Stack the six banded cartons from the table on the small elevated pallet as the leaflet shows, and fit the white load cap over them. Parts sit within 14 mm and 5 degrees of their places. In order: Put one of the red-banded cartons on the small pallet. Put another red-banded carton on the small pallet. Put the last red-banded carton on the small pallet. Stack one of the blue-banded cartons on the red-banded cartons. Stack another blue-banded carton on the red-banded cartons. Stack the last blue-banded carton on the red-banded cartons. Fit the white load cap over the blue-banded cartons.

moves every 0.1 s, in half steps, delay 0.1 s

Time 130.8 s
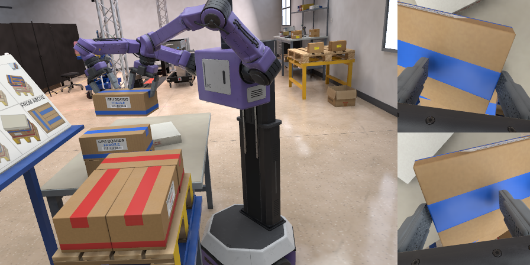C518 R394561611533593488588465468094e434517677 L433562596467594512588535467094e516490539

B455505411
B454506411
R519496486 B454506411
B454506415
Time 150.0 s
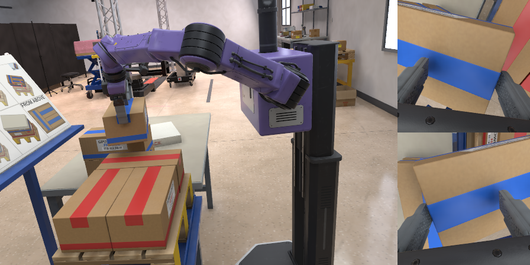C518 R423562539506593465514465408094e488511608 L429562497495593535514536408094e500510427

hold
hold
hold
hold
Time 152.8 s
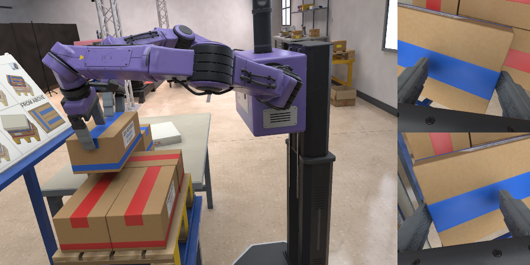C518 R426565489497594465495465407094e482510573 L424565447502593536494536407094e505520410

R505542482 L503542521
R505526482 L505526522
hold
hold
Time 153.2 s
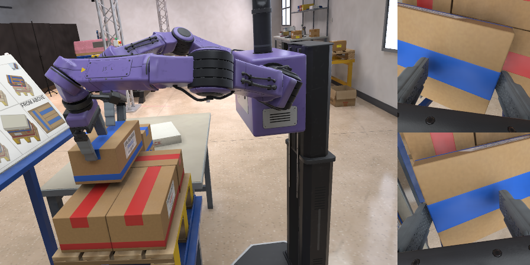C518 R426571489498593464495464407094e481511574 L424571447502593536494536407094e505522409

hold
hold
R507494483491502499500 L502494523510504499500
R507494486491504499500 L502494526510506499500
R507498486 L501498527
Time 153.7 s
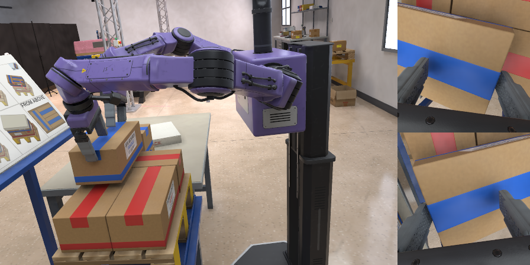C518 R427571489498594465494465407094e481511574 L424571447502593536494536407094e505522409

R504504486 L502504526
R505510484 L503510524
R504514483 L503514524
R505514482 L505514522
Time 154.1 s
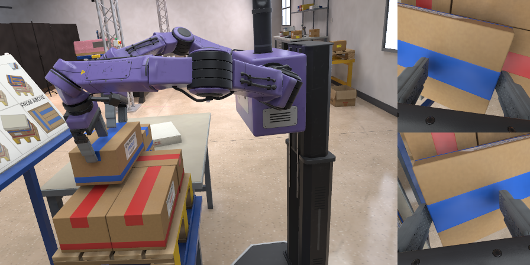C518 R427572489497594465493465407094e481511574 L424573448503593536493536407094e504523409

R505510482 L505508522
L505502522
hold
hold
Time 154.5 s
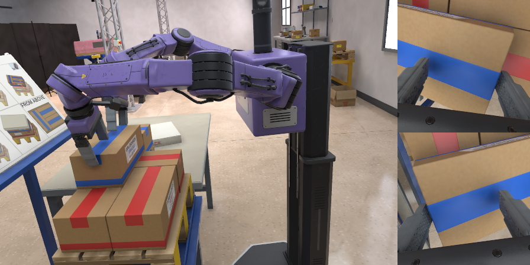C518 R427574489497594465493465407094e480512574 L424575448503593536493536407094e504523409

R505498489 L503498514
R507498497 L501498506
R506498509 L501498496e499514494
R507496519493502500500 L500496486
R504484519e501494532 L499484483
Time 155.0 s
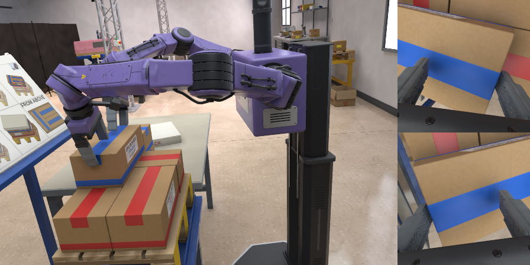C518 R428574490497593463493462408094e481511577 L424574447503593538492538408094e504525409

R500468514 L500468486
R500448507 L500446493
R501434503 L501432498
R501434503 L503436502
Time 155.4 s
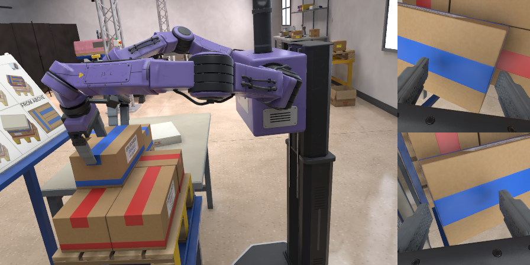C518 R428569492497592461493461408094e482509579 L424569445503592539492540408094e505523409

R501446506500498500500 L506446506500498500500
R501466517500492500500 L511468517498494499500
R498482532500486500500 L518482531500488500500
R496494553500480500500 L529494550500480500500e526494479
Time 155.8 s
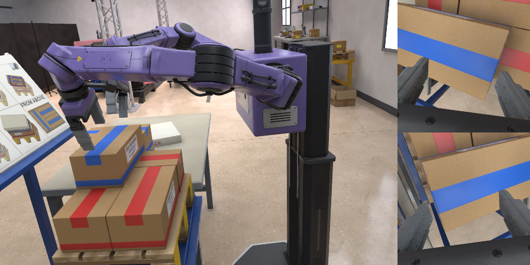C518 R428561494497592461494461408094e483507580 L425561447502592539494539408094e506519410

R497498570500474500500 L541496565500474500500
R499500581500470500500e493518562 L551498579500470500500
R498500587500466500500 L555498587500466500500
R498500590500464500500 L558500593500464500500
